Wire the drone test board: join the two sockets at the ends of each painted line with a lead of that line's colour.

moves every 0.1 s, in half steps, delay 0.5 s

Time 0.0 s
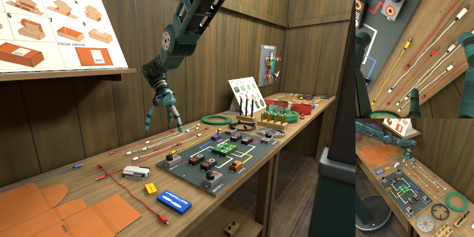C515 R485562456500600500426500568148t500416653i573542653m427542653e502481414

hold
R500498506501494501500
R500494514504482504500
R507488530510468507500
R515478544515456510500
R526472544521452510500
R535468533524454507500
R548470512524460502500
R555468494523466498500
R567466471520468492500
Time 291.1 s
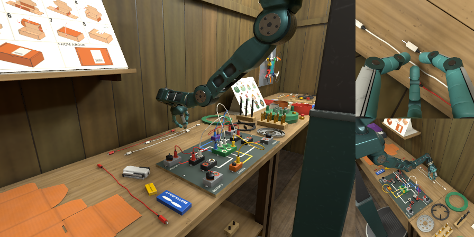C515 R509588529525594523432533435018t500482653i515509652m485508653e531532461

R510510509
R510510509t500502500i498499500m503499500
R509510508t500499500i496498500m504497500
Ri496498500m499500500
R507508504t500499501i499500500m501500500
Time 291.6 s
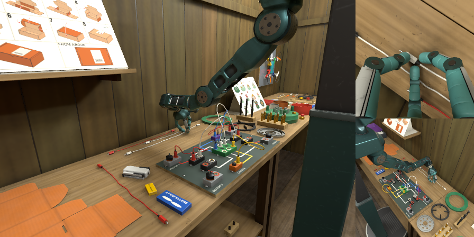C515 R511593530524594523432534435018t500482652i515509652m485508653e532532461

R507508504t500506498i493496496m508495496
Rt500507498m509494496
R504504501t500507497i491495495m510494495
R504498501i490494494m511493494
R504490501t500507497i489494494
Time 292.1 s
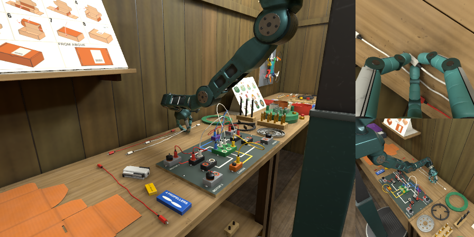C515 R513593532524594523432534435014t500484652i513507653m487507653e533532462

R503476500t500508496i489493493m512492493
R500464500t500508496i488493493m513492492
R500456500i487492492m515491491
R500456500t500507496i486492491m515491490
R500470500t500508496i485491491m516490490
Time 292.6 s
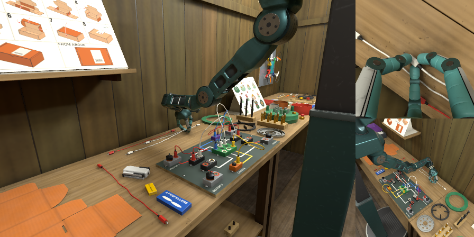C515 R513593532524594523432534435012t500486651i512507652m488507652e534532462

R500488500t500509496i484491490m517490489
Rt500509495i483490489m518489488
Rt500510495i482490489m519489488
Ri481489488m520488487
Rt500511494i480489487m521488486
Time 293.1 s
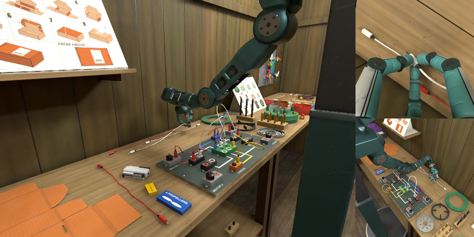C515 R514584532524594523432533435009t500489650i511506651m489507651e535534461

R500494500t500512494i479488486m522487485
R500484500t500512493i478488485m523487484e499482501
R500468500t500513492i477488484m524486483e499464501
R500454500t500514492i476487483m525486482e499452501
R500444500i475487482m526486481e500454500
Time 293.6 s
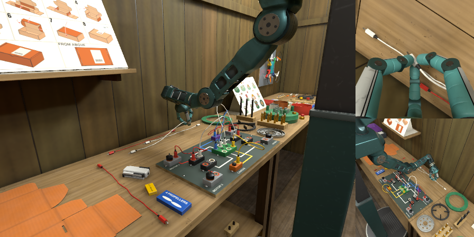C515 R514583532524594523432533435008t500489650i511506651m489506651e535534461

R500446500t500515491i474486481m526485480e500456500
R500452500i474486480m527485479e500456500
R500456500t500516490i473486479m528484478e500454500
R500454500t500517490i472485479m529484478e500454500
R500454500t500517489i471485478m530484476e500454500
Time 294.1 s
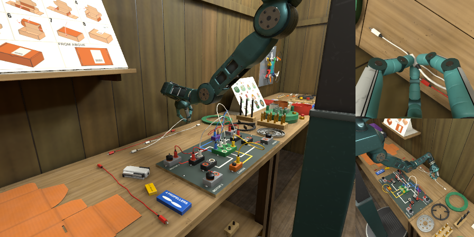C515 R514577532524594523432533435007t500490650i511506651m489506651e534528461

R500454500t500518489i471485477m531483475e500454500
R500456500t500519488i470484476m531483474e500454500
R500460500i469484475m532483473e500454500
R500470500t500520487i468484474m533482472e500456500
R500484500i467483473m534482471
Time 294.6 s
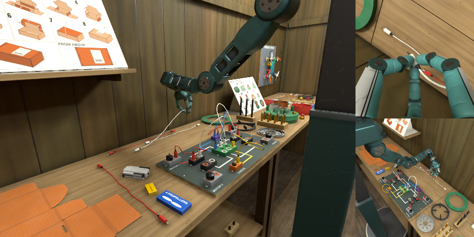C515 R514564532524594523432533435007t500490649i510506651m489506651e534516461

Rt500521486i467483472m534482470
Ri466483471m535481469
Rt500522485i465482470m536481468
Rt500523484i465482468m536481466
Ri464482467m537480465
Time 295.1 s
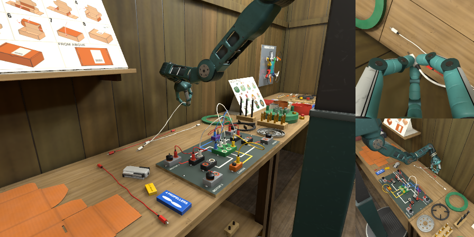C515 R514553532524594523432533435006t500490649i510506651m489506651e534505461

R507498495497502500500i464482467m537480465
R521496484493504502500i464482467m537480465
R537492472490506505500i464482467m537480465
R552490458488506510500i464482467m537480465
R560488452491504516500i464482467m537481465
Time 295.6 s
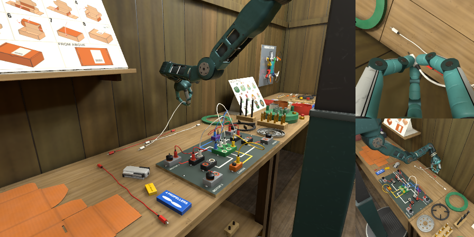C515 R514553532524594523432533435006t500491649i510506650m489506651e534504461

R563490449495500520500i464482467m537481465
R563490447497496521500i464482467m537481465
R566488444498494523500i463482467m537481465
R571486441497492524500i463482467m537481465
R579486435497488524500i463482467m537481465
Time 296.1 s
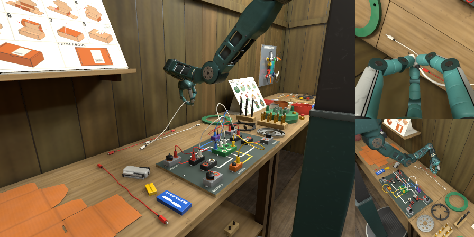C515 R520552527521596516428527436006t500491649i510506650m490506651e540509458

R585484429495488520500i463483467m538481465
R586484427495488517500i463483467m538481465
R586484427495490514500i463483467m538481465
R586484427492492512500i463483467m538481465
R586488427492494509500i463483467m538481465
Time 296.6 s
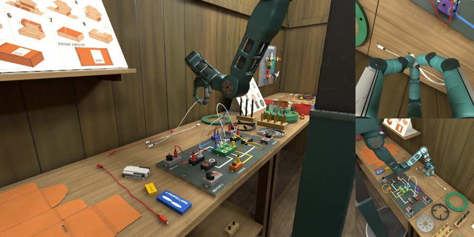C515 R536549513501599513427510432006t500491649i510506650m490506651e558522445

R585494429489496506500i463483467m538481465
R582506429483500504500i463483467m538481465
R575524436475500504500t500522485i463483467m538481464
R562544448468496506500i463483467m538481464
R538556470466490507500i463483467m538481464
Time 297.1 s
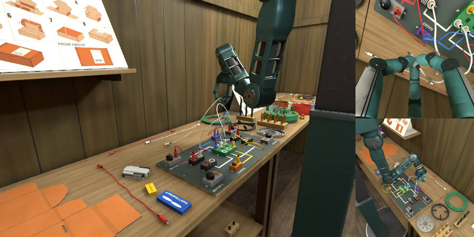C515 R558545494485598508433496425006t500491649i510506650m490506651e574528428

R521564486465488508500i463483467m538481464
R508568497465486511500i463483467m538481464
R504572501469486513500i463483467m538481464
R501582501476488511500i463483466m538481463
R501588501483492506500i463483466m538481463
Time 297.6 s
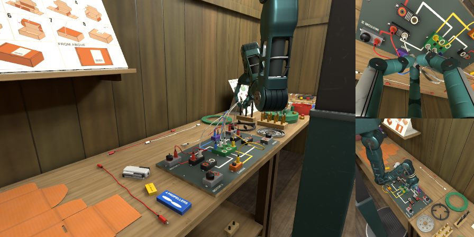C515 R578549477479597491436479426006t500491649i510506650m490506651e577529416

R500578500492496503500i463483466m538481463
R500558500i463483466m538481463
R499530499i463483466m538481463
Ri463483466m538481463
R500500500i463483466m539481463
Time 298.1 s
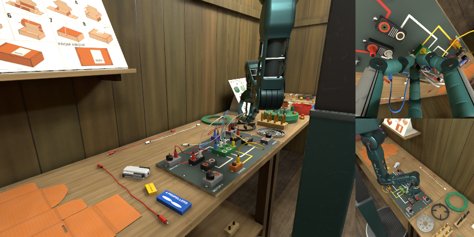C515 R580567474472588461448453429006t500491649i510506650m490506651e578529422

Ri462483466m539481463
Rt500521486i462483466m539481463
Ri462483466m539481463
Ri462483466m539481463
Ri462483466m539481463
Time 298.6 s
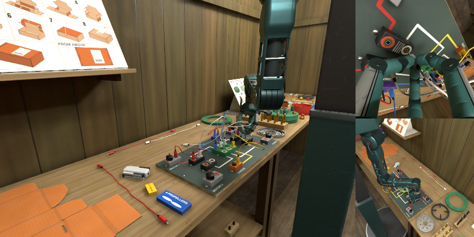C515 R580579474472586457450449430006t500491649i510506650m490506651e578529421

R499504501i462483466m539481463
R499506501i462483466m539481463
R499506501i462483466m539481463
R499506501i462484466m539481463
R500508500i462484465m539481462
R500508500i462484465m539481462
Ri462484465m539481462
Ri462484466m539481462
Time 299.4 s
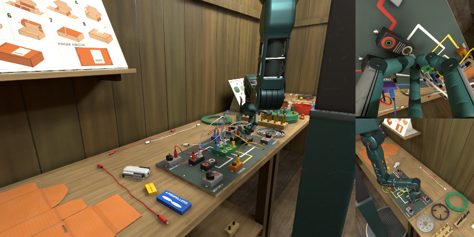C515 R580580474472586458450449430006t500491649i510506650m490506651e578529421

Ri462484466m539481462
Ri462484466m539481462
R500502500i462484466m539481462
R500506500t500521487i462484466m539481462
R500510497i462484466m539481462
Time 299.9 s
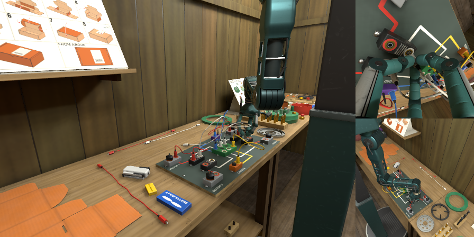C515 R580581474472586458450449430006t500491649i510506650m490506651e578529421

R499512499i462484466m539481462
R499516499i462484466m539481462
R499516499i462484466m539482462
R500516497t500520487i462484466m539482463
R498518496i462484466m539482464
R496518496i462484466m539482464
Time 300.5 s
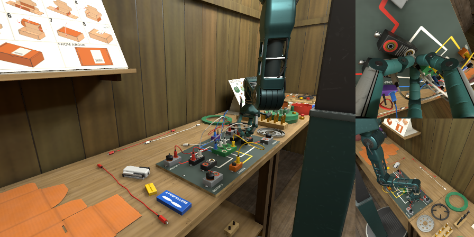C515 R580583474472586458450449430006t500490649i510506650m490506651e578529421

R495520493i462484465m539482463
R495522493t500524482i465480468m535480467
R495522493
hold
Rt500522485
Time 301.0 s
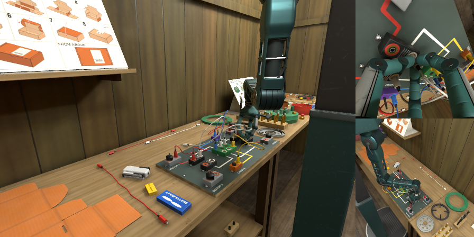C515 R580585474472586458450449430005t500491649i510506650m490506650e578528421

hold
R497514494
R499506499
R501502501
R501500501
R501498501t500520486i467481471m533481470
Rt500510495i479488485m521488485
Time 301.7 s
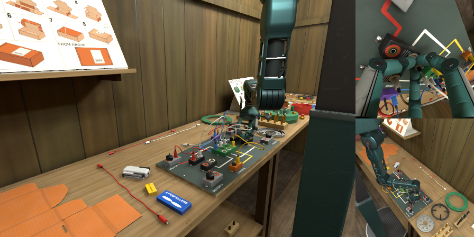C515 R580585474472587459450450429005t500493647i510506650m489506650e578529421

Rt500496502i497498498m503498498
Rt500490505i506503502m495503502
R500500500t500489505i506504502m494503502
Rt500491504i506503502m495503502
Rt500493502i503502501m497501501
Rt500493502i501500500
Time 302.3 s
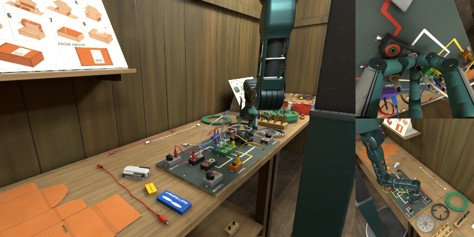C515 R580585474472586458450449430005t500492648i510506650m489506651e578529421

R500500500t500492502m500500499
R500494500
R500490500t500492503i499500500
R500488500
R500488500
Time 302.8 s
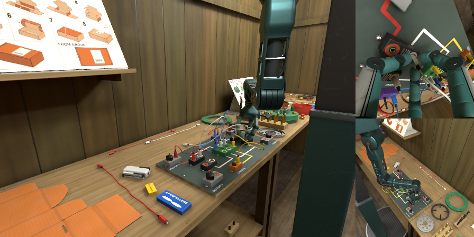C515 R580584474472586458450449430020t500484651i517510653m483510653e578529421

Rt500502500
Rt500505499
hold
Rt500503499
R500492500
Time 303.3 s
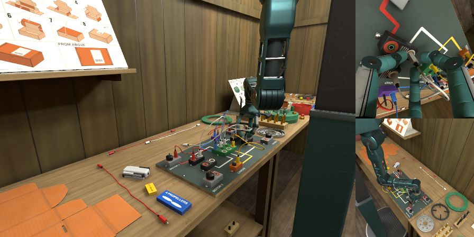C515 R580582474472586458450449430025t500476654i516510653m483510652e578529421

R500472500
R500452500
R500438500
R499434499504502498500t500502499i498499499m501500500
R499436499513502498500t500505498i494497497m505497498
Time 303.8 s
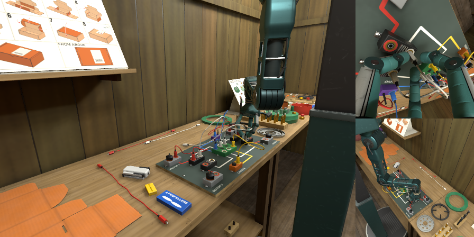C515 R580582474472586458450449430022t500481653i516509653m483510652e578529421

R497428497527502498500t500501500i499499500m501500500
R498406496541504497500t500503498i496498498m504498498
R497398497544514500500t500498501i502501501m499500501
R496414504532532510500i502501501
R495440514516546523500t500498501
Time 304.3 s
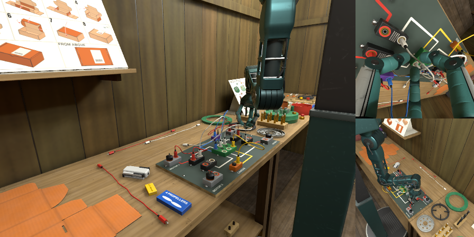C515 R580568474472588461449452429020t500482652i515509652m484509652e578528422

R496458531511550532500
R493470534510548536500
R486476527507544539500
R478482512505542542500
R467488500500542544500
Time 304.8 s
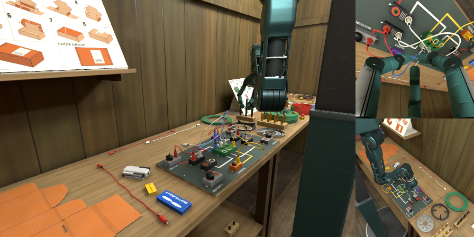C515 R579546475467594493438473426017t500483652i514508652m485508652e577529416

R460494493496542545500
R457498493496540543500
R460500496500542541500
R463500501504546539500
R462500506507546537500
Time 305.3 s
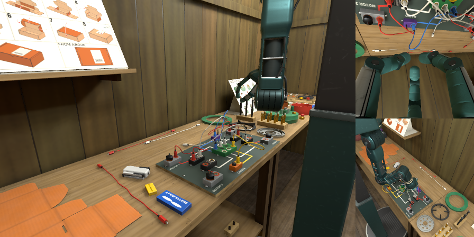C515 R575539482439577518426453453018t500483652i515509652m485509652e577529418

R458500510508544532500
R450498513502538527500
R438498519492524520500
R430498525485514513500
R429498527479514508500
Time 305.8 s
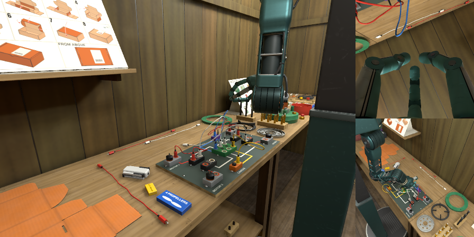C515 R564538482427552544436426480018t500483652i515509652m485509652e569527403

R433498522476518508500
R438500517476524508500
R444506514478530515500
R447510513480534528500
R452514513483534533500
